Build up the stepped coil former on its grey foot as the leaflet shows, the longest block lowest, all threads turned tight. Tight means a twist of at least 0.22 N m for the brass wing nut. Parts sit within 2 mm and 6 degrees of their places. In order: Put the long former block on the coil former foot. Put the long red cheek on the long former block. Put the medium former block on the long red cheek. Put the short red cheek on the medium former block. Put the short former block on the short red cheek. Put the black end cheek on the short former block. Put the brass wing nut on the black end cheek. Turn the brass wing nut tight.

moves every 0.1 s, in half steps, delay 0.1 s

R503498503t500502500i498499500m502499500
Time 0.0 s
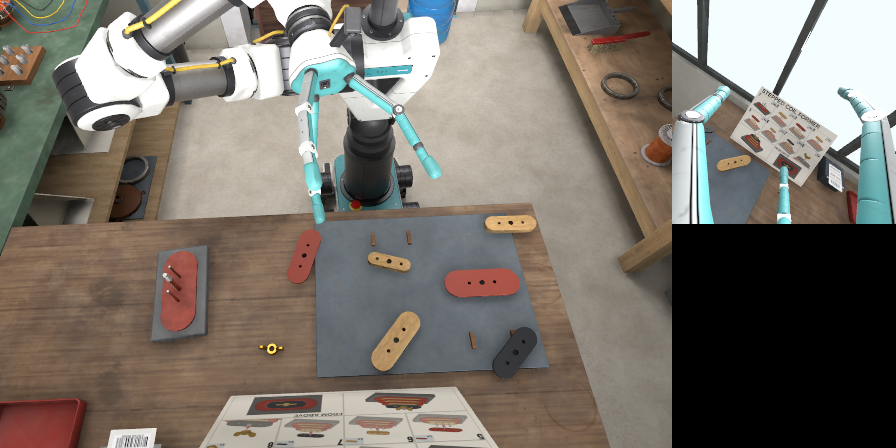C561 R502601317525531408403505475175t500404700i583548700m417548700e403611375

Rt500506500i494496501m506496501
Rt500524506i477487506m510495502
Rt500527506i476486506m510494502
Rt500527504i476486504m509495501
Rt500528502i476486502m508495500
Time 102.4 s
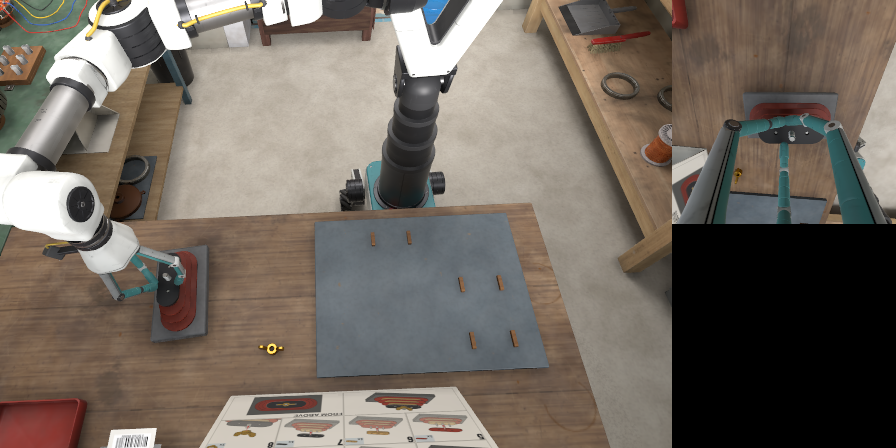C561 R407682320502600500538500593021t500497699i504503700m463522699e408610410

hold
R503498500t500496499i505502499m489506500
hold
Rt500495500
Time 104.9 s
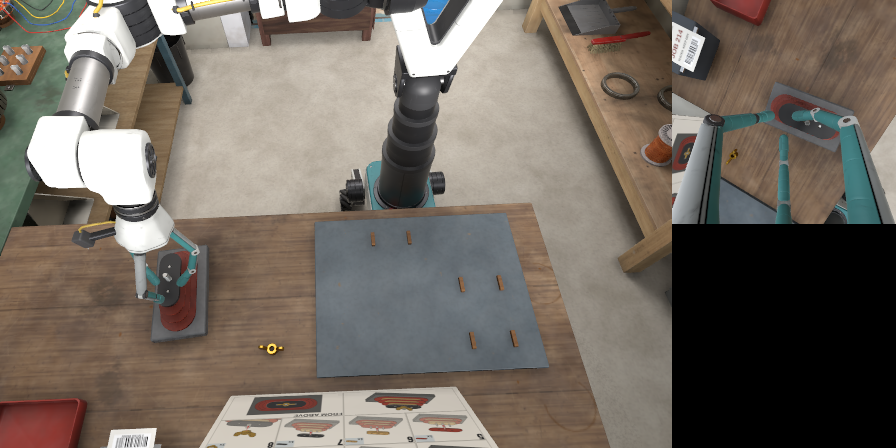C561 R417673315484595475499526597038t500475699i520512698m475514699e406607420

R584502468490460516500
R593506462495458514500
R596510459499456513500
R597514458503456511500
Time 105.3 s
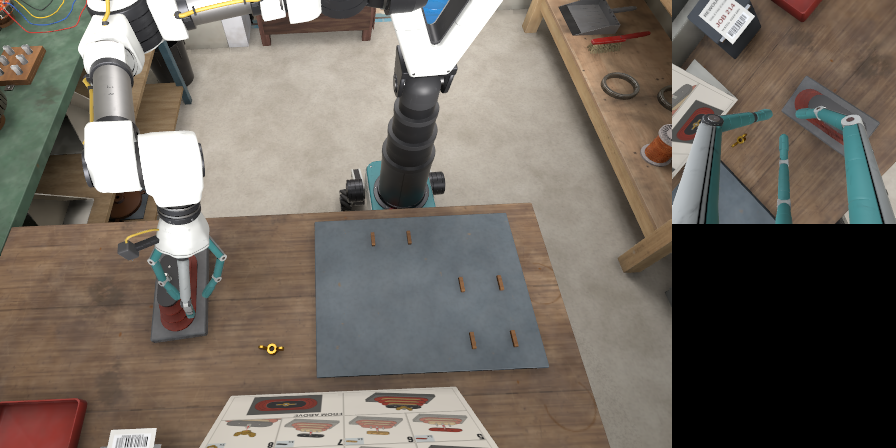C561 R431674308483592465474530592042t500473699i524514699m476514699e407608416

R594518458510456507500e523512430
R589522458516458504500e530510420
R579522462520460503500
R570524465523460500500
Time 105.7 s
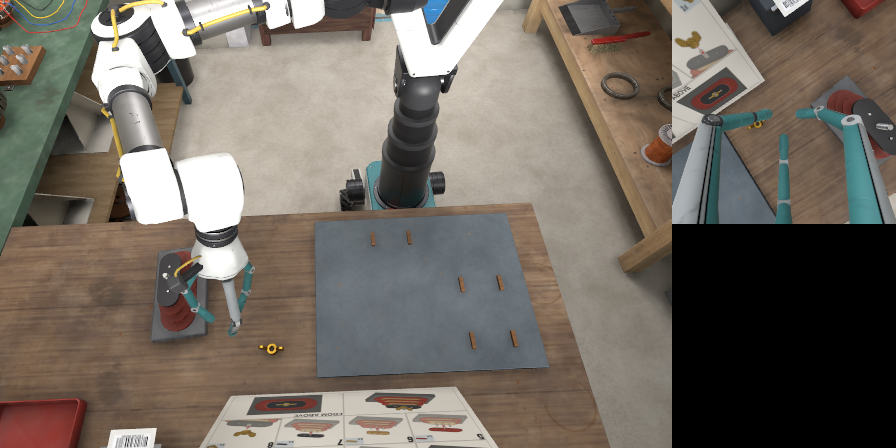C561 R447678301487594467450522583042t500473699i524514699m476514699e411610403

R559524471527462498500
R551526474528464497500
R542528477530466495500
R536530480530466495500
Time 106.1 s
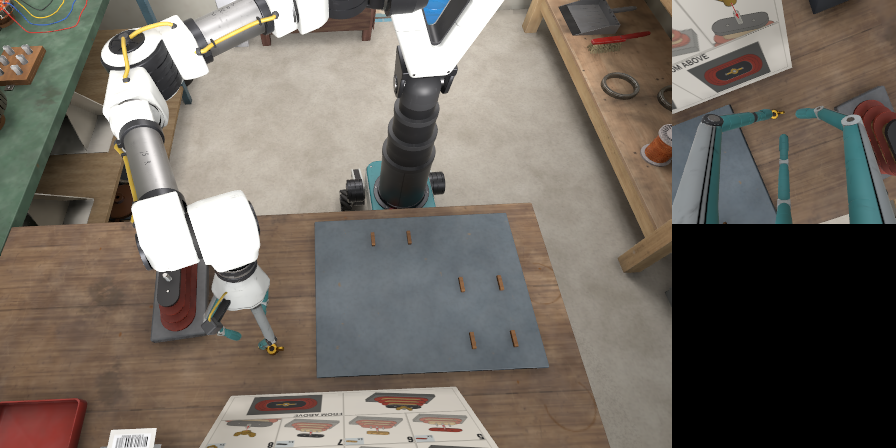C561 R458683296494598481432510573042t500473699i524514699m476514699e418612390

R525528485527470495500
R518528490523472497500
R510524496517478497500
R506520500511484497500
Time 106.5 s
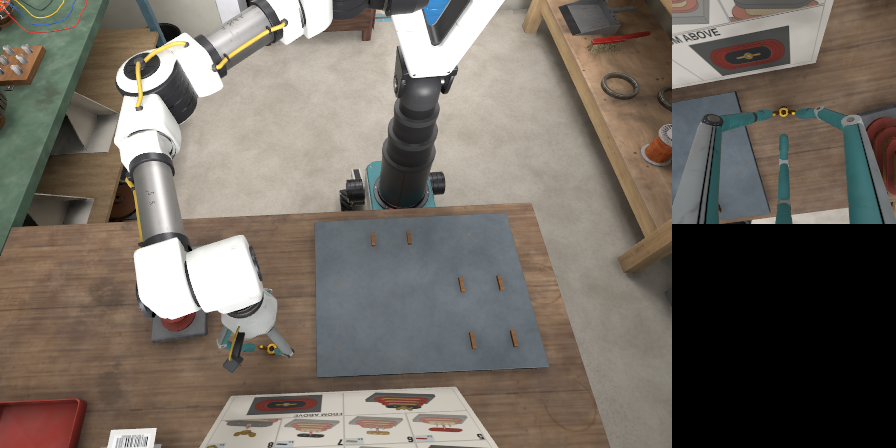C561 R462688294499600496420502560042t500473699i524514699m476514699e425615379

R503514500
R501510501
hold
hold
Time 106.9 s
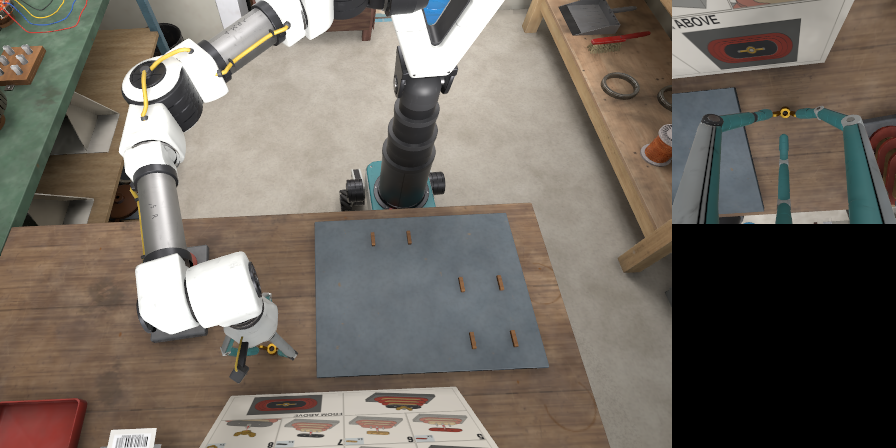C561 R462692294500600500417500556042t500473699i524514699m476514699e428616377

hold
R501506501
R500516503
R499530501
R500538500500502503500
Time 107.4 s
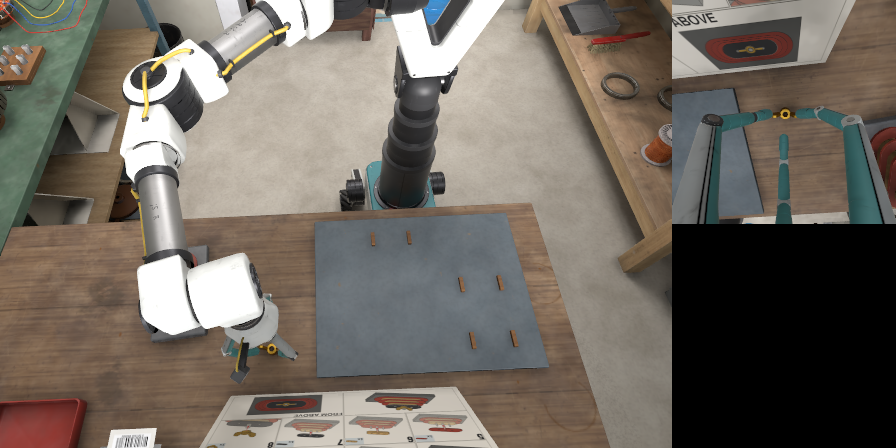C561 R462693294500600500417500556042t500473699i524514699m476514699e428617377

R500536500
R501528501
R501520501
R500512503
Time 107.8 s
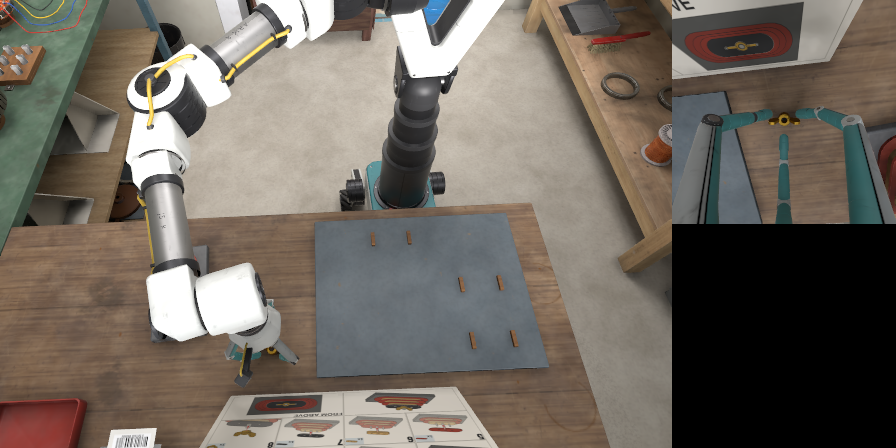C561 R462699294499600500418499557042t500473699i524514699m476514699e428619376

R501506501
hold
hold
hold
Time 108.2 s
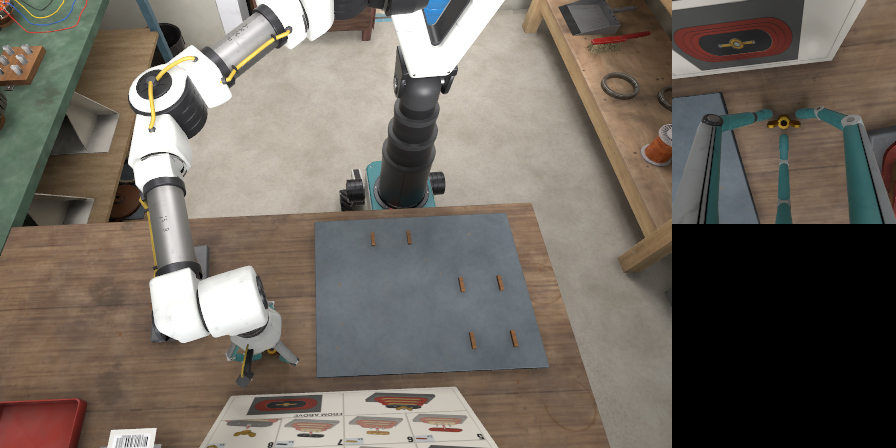C561 R462702294499600500418499557042t500473699i524514699m476514699e429620376

Rt500502500i498499500m502499500
Rt500505500i496498500m504498500
Rm504498500
Rt500505500i497498500m504498500
Rt500505500i497498500m504498500
Rt500504500i497498500m504498500
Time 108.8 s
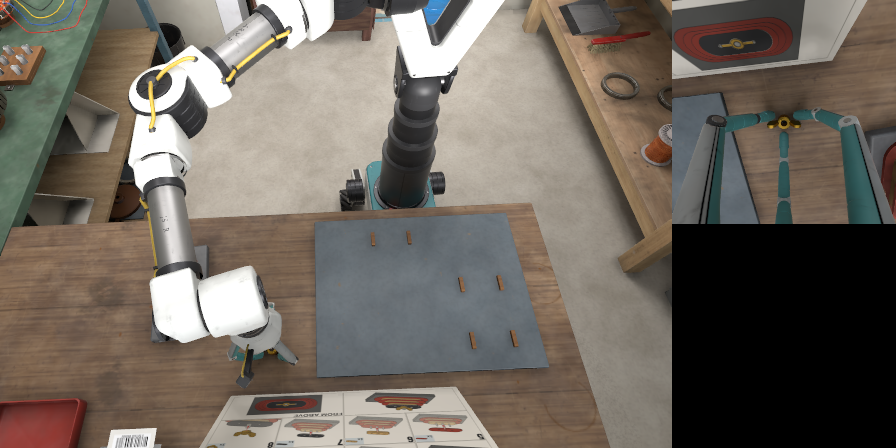C561 R462702294499600500418499557032t500479699i520511699m481511699e429620376

Rt500504500i497498500m504498500
Rt500504500i497498500m504498500
Rt500504500i497498500m504498500
Rt500499500i497498501m500499500
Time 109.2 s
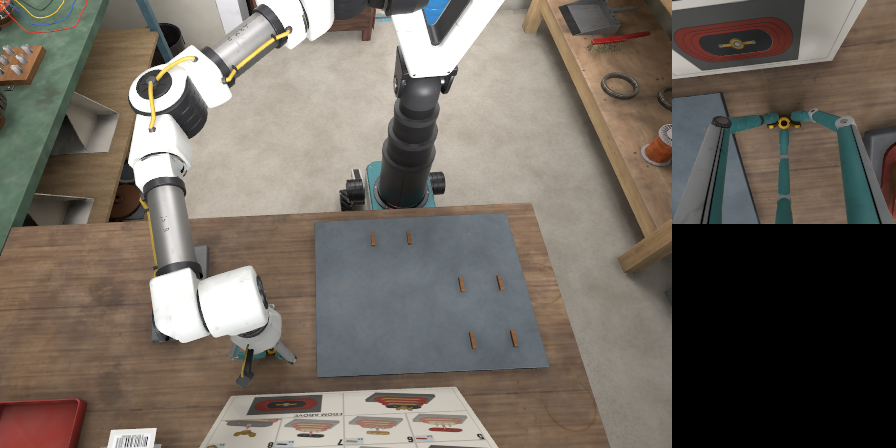C561 R462702294499600500418499557021t500484699i516509699m485509699e429620376

Rt500499500i497498501
Ri496498500
Ri498499499m502499499
Rt500506498i493496497m508496497
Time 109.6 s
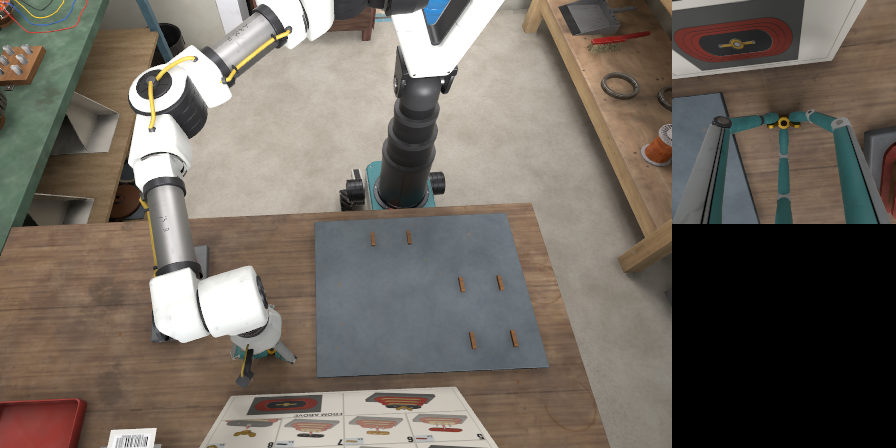C561 R462702294499600500418499557019t500484700i513507700m485508700e429620376

Rt500508497i490495496m511494496
Rt500509497i488494496m512494496
Rt500509497i487493495m513493495
hold
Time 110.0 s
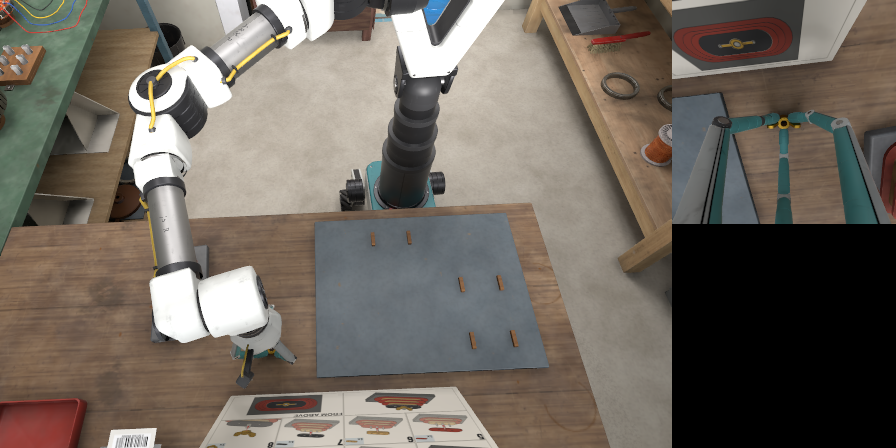C561 R462702294499600500418499557017t500486699i512507699m486508699e429620376

hold
R503492503i487493495m513492495
R503486503t500509497m514492495
R503476503i486492494
R501468504497498500500t500510497
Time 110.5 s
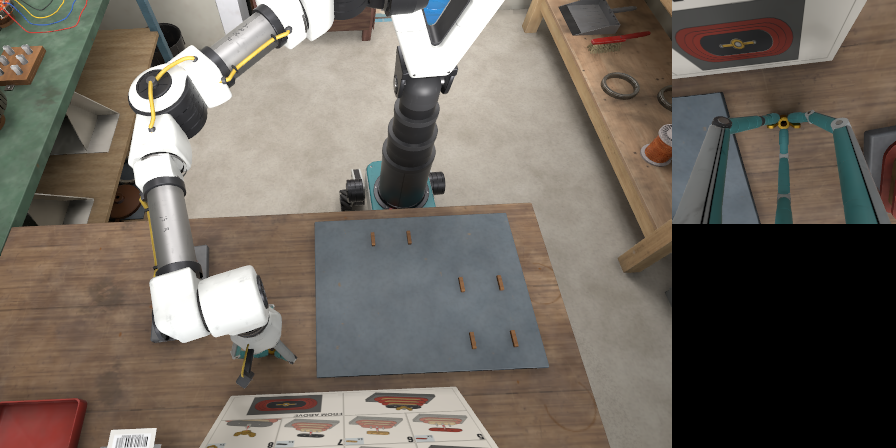C561 R462701294499600500418499557016t500486699i512507699m487508699e429620376

R497452509490492502500m515491494
R493434513483486506500i486492494
R483420520475482509500i485492494m516491494
R472414529469478512500t500511497
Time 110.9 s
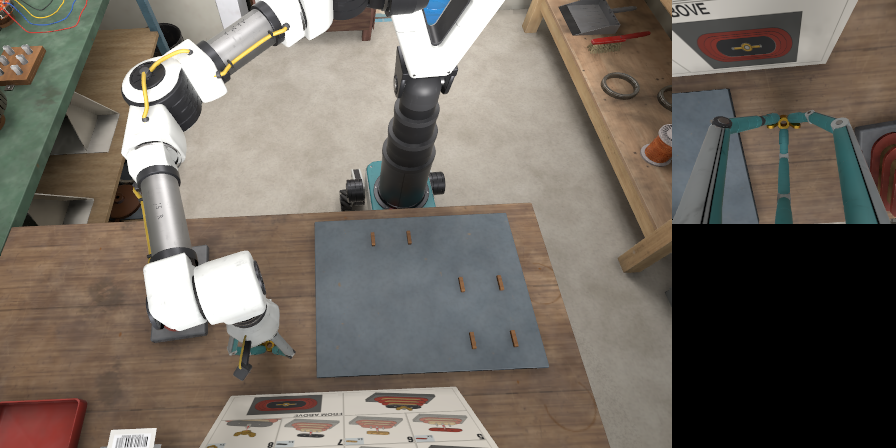C561 R461694294498600495415501553016t500486699i512506699m487507699e426617379

R458418537468476516500
R445422545469476517500i484491494m517490494
R431430553475476520500t500512496
R419438561482474521500m517490493
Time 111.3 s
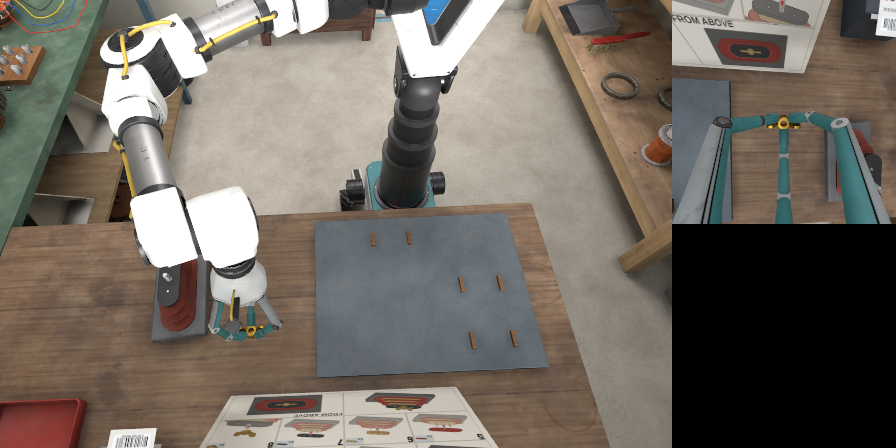C561 R454680298492597476409502541016t500486699i511506699m487508699e416612393

R408446564490474521500i484491493
R403454565500474520500
R399464564510474515500
R399474564519474512500
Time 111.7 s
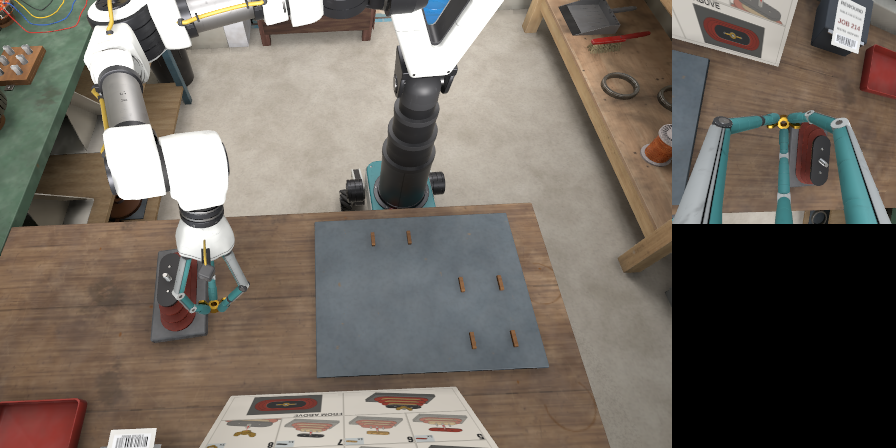C561 R438670308484593466404494527016t500486699i511506699m487508699e408608411

R402480558526474505500
R412488551533474498500
R426494539534476491500
R441498529534476488500
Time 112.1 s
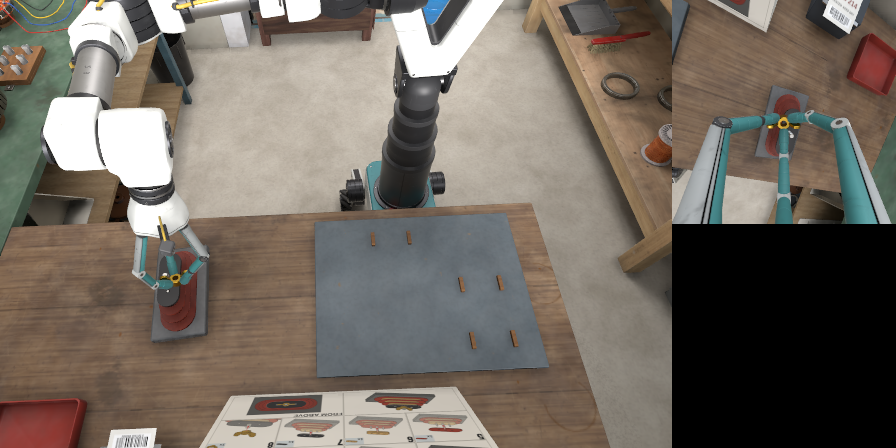C561 R421667318485596476401487510016t500486699i511506699m487508699e406606420

R458500520531478485500
R472500515525480485500
R483502509520486488500
R492500506513490493500
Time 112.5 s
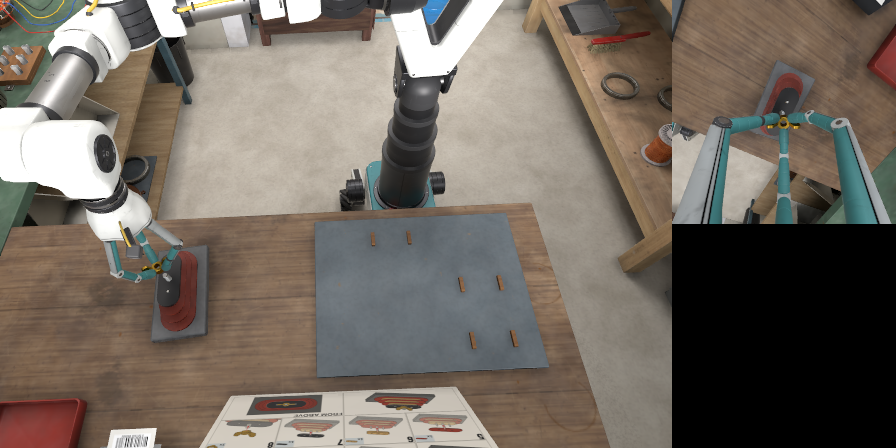C561 R413668324496600494400495494016t500486699i511506699m487507699e407607417

R499500504507492496500
R501498501504496499500
R501498501503498500500
hold
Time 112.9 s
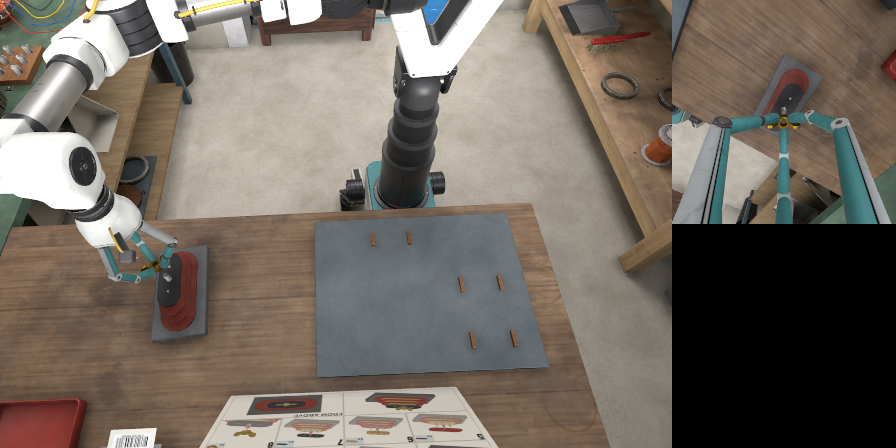C561 R412669324500600500401500489016t500486699i511506699m487507699e407607414

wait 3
R503496503
hold
hold
R504504501499500499500
R504514499
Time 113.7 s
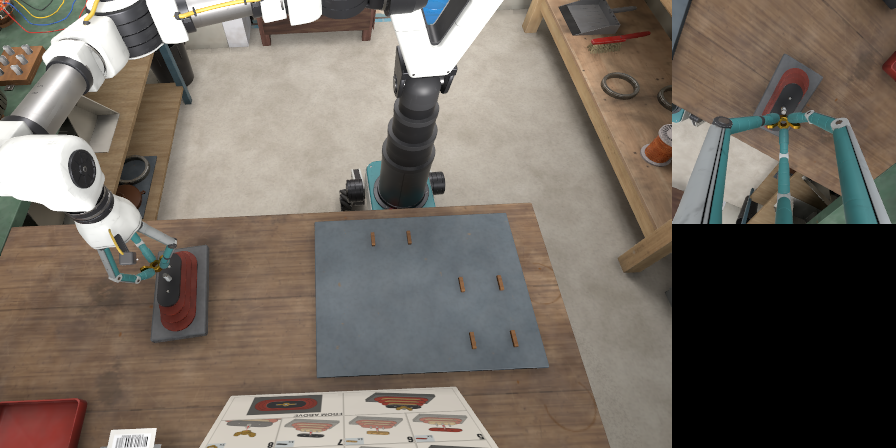C561 R411669324500600500401500488016t500486699i511506699m487507699e408607413

R504522499i484491494m518489493
R504522499
R504520499
R504516501
